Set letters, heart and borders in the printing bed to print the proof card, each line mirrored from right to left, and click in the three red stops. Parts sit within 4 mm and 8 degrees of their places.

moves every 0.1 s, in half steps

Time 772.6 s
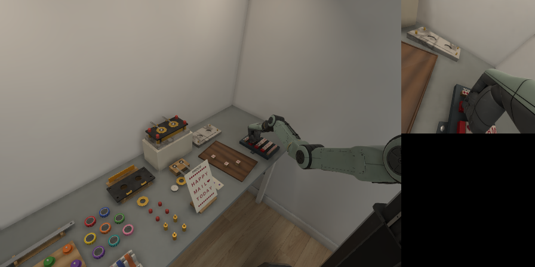C539 R598723515499600501457498590000t527552597i524554648m508552589r486548580e625651405

R506476491i497515504
R517466485i498511503
R531472471i499503501
R539494462i500499500
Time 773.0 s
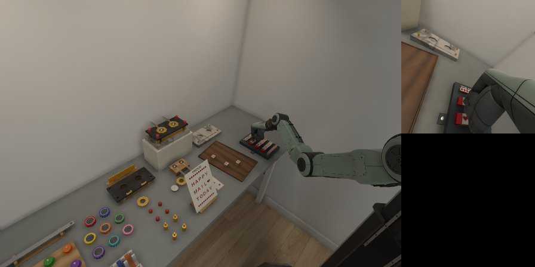C539 R603718510500600501457499590000t527553597i522566651m508552589r486548580e627656400

R536510465i501493498
R522522479i501492498
R507526493
R500524500
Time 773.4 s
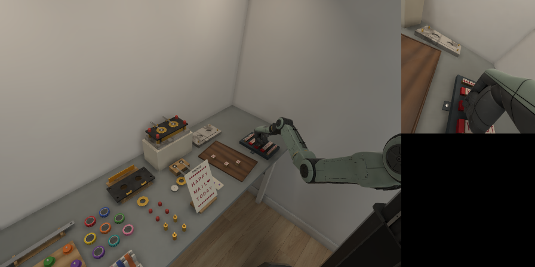C539 R607722506500600500457500590000t527553597i523558649m508552589r486548580e629661395

R500522500
R500532498
R503548496
R503558492
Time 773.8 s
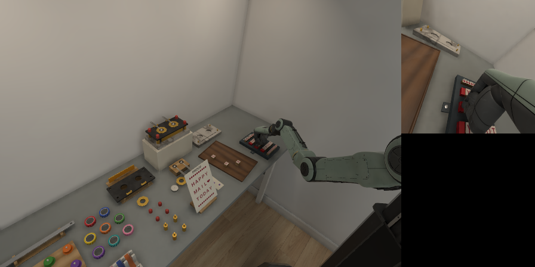C539 R606723508499600503457497590000t527552597i524551647m508552589r486548580e629659396

R502566488i499505502
R502566486
R505562483
R505542481i498510504
